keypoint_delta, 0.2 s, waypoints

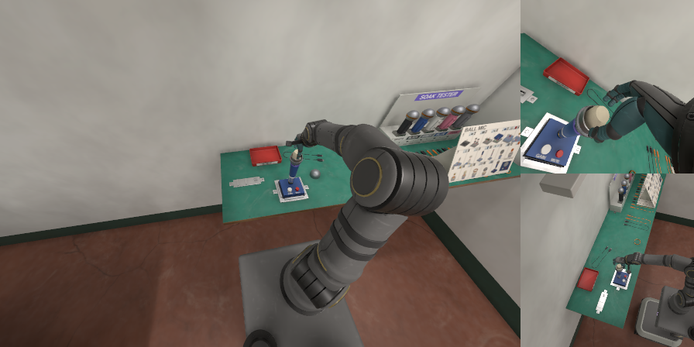R 160 515 539, -4 100 1, 6 -1 100, 53, tips 13 7 105, 20 72 105, 6 73 105. Base. Camera 1558, 0 78 63, 100 0 0

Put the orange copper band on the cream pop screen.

R524489500495500485503500517t500491500i500508500m500508500 B500500500
